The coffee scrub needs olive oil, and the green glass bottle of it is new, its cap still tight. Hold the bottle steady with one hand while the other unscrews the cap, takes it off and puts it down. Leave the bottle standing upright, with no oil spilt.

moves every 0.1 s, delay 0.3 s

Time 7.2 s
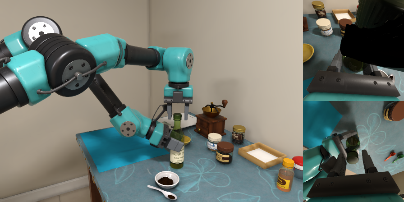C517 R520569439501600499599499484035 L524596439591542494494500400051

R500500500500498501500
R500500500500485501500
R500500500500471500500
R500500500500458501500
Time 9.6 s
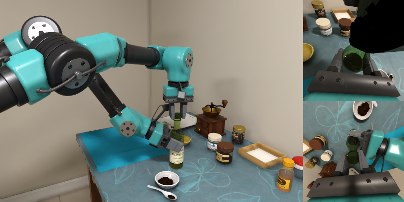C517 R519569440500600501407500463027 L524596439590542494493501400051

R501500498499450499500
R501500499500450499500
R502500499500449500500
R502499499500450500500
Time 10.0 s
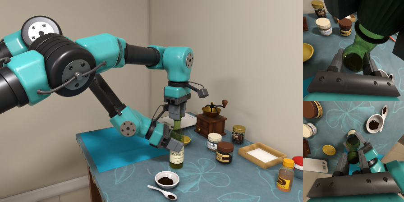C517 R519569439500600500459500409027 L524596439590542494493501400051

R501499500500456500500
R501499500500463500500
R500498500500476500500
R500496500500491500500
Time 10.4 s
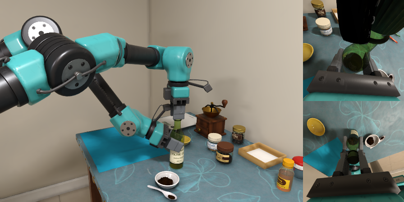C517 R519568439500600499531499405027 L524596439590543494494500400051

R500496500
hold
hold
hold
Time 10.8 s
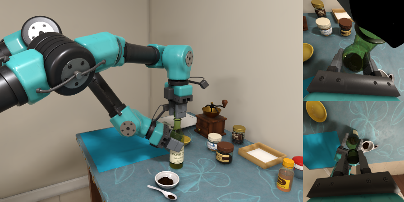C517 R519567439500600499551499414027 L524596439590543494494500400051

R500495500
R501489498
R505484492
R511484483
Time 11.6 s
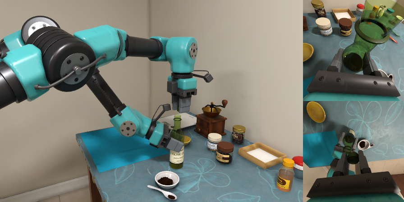C517 R524560432500600499550499414027 L524596439590543494494500400051

R523516458
R520527464
R516538472
R511545481
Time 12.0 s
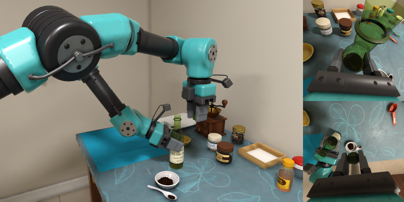C517 R535564413500600500550500414027 L524596439590543494494500400051

R506550488
R504551492
R504551493
R503552494
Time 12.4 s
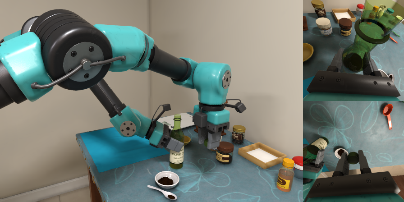C517 R540583403500600499550499414027 L524596439590543494494500400051

R502546496
R501540497
R501532499
R501524499
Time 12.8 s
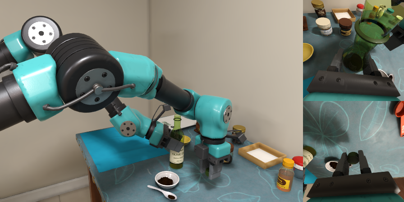C517 R541605401500600499550499414027 L524596439590543494494500400051

R500517500
R500511500
R500506500
R500502500
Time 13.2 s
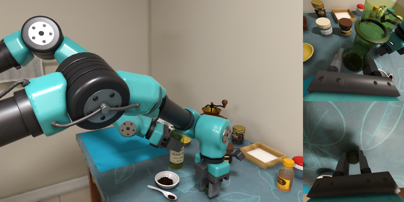C517 R542616400500600499550499414027 L524596439590543494494500400051

hold
hold
R500502500500500500517 L500502500500500500517
hold
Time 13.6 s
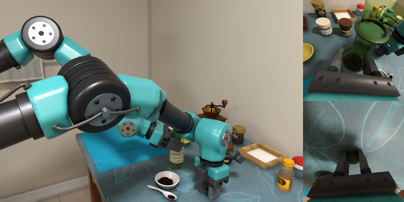C517 R542617401501600499550499414027 L524596439590543494494500400051

hold
hold
R499498501500500500516 L498498501500500500526
R499494501 L493496501
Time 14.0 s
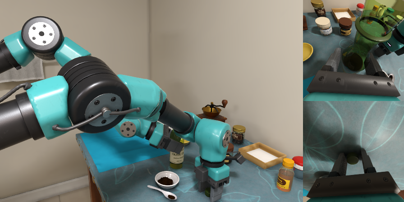C517 R542617400501600499550499413044 L524596439590543494494500400068

R499485501 L485493501
R500477500 L477490501
R500469500 L470486502500501500500
R501464500 L465484502
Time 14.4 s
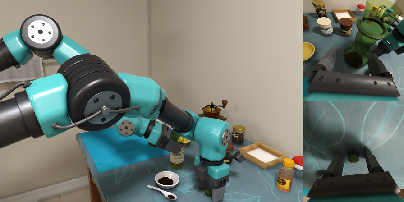C517 R542614401501600499550499413060 L521595439590543494494500400094

R500466500 L467484502
R500475500 L475488501
R500487500 L486494500
R500494500 L494497500
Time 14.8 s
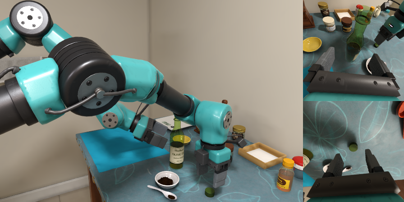C517 R542600400501600499550499413060 L506588440590543494493500400094

R500499500
hold
hold
hold
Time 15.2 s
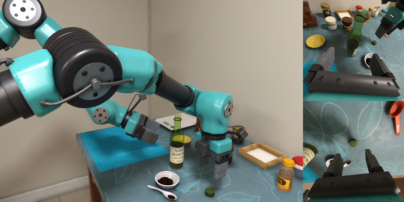C517 R542596400501600499550499413060 L503586440590543493493500400094

hold
hold
hold
hold
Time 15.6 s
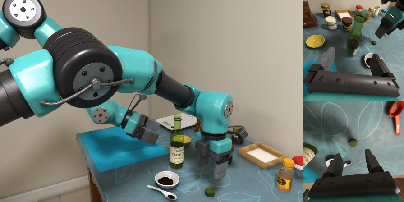C517 R542596400501600499550499413060 L503586440590543493493500400094

hold
hold
hold
hold
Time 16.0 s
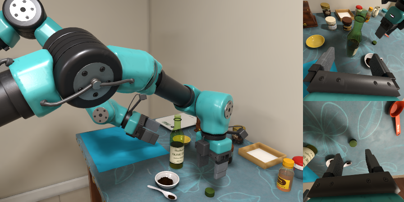C517 R542596400501600499550499413060 L503586440590543493493500400094

done
